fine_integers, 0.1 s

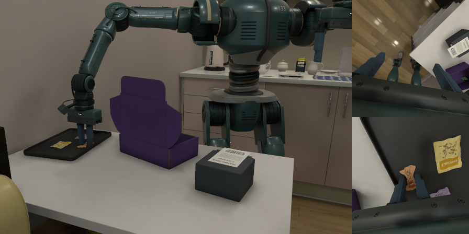R 192 -658 16, 2 -2 -100, -48 -88 1, 21. L 498 46 331, 0 0 -100, 0 -100 0, 110. Base. Camera 1220 -486 377, -96 14 -26, 14 99 1
19164,-65772,1625,30305,-7746,364,2143,49789,4585,33083,31413,6,3,11000,0,0,0

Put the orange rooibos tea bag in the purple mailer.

19167,-65770,2325,30292,-7718,331,2109,49796,4557,33087,31416,5,3,11000,-4,-1,0
